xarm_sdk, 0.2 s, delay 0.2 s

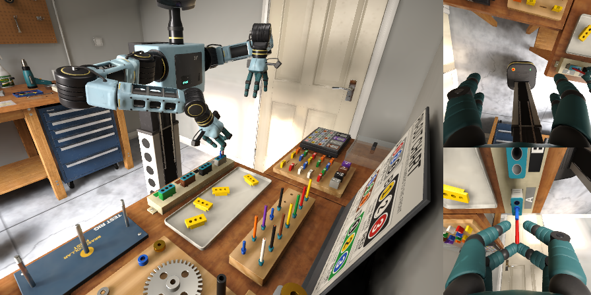R 376 -183 116, 11 58 -81, -98 18 0, 18, tips 19 -17 131, 19 17 131, -19 5 122, -19 -5 122. L 406 70 261, 0 0 -100, 0 -100 0, 112, tips 19 66 131, 19 -66 131, -19 -66 131, -19 66 131. Base. Camera 738 -850 482, -42 78 -46, 88 48 2
right.set_servo_cartesian([376.3, -183.4, 115.7, -179.7, 35.9, -100.3])
right.set_gripper_position(136)
right.move_thumb(18.9, -17.2, 130.9)
right.move_index(18.6, 16.9, 130.9)
right.move_middle(-18.6, 5.0, 122.1)
right.move_ring(-18.6, -5.1, 122.2)
left.set_servo_cartesian([406.3, 69.9, 261.5, -180.0, 0.1, 0.0])
left.set_gripper_position(850)
left.move_thumb(18.5, 66.1, 131.0)
left.move_index(18.6, -66.1, 131.0)
left.move_middle(-18.6, -66.1, 131.0)
left.move_ring(-18.6, 66.1, 131.0)
base.move(0.0, 0.0, 0.0)

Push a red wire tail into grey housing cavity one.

right.set_servo_cartesian([389.7, -189.8, 132.6, -180.6, 35.1, -104.4])
right.set_gripper_position(158)
right.move_thumb(18.9, -17.3, 130.7)
right.move_index(18.6, 18.9, 131.0)
right.move_middle(-18.6, 21.9, 131.6)
right.move_ring(-18.6, -25.0, 133.1)
left.set_servo_cartesian([408.0, 68.6, 261.3, -179.9, 0.1, 0.0])
